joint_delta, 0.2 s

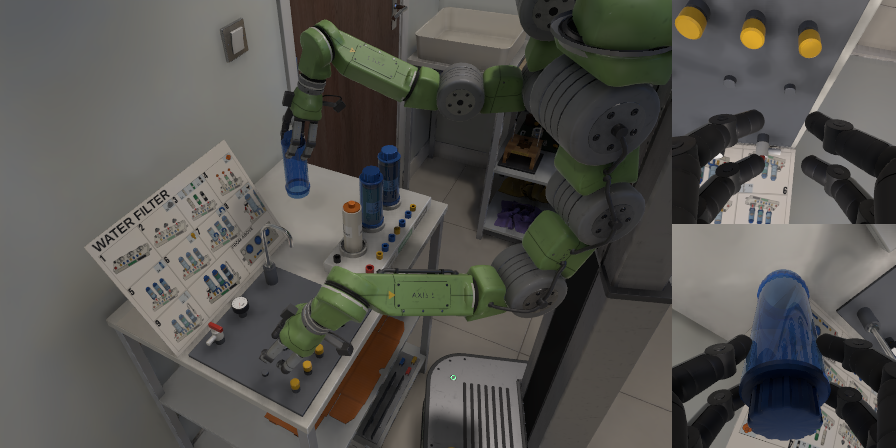R joints 0 -11 81 45 147 119 26, 592 -165 259, 31 14 -94, -42 91 -1, 43, tips 19 -29 146, 18 30 146, -18 29 146, -18 -28 146. L joints 21 -18 30 93 44 -89 -95, 526 288 106, 56 -10 -82, 18 98 0, 28, tips 18 22 147, 18 -22 147, -18 -22 147, -18 22 147. Torso joints 818. Base. Camera 278 818 912, 17 -73 -66, -98 -18 -5

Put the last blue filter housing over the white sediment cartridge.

R466424552592424613470485t499517495i500475492m500476492r500524492 L500493514491498503498501t500500500i500500500m500500500r500500500 B500500500
